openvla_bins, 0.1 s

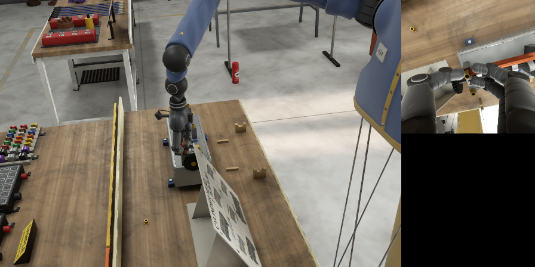R -69 58 1638, 5 85 53, 20 -53 83, 12, tips 0 -18 159, 15 16 160, -15 17 160. Base. Camera 1081, -5 -85 -52

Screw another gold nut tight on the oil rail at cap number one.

128 129 127 128 95 107 20 128 128 128 128 128 128 128 128 128 128 128 128
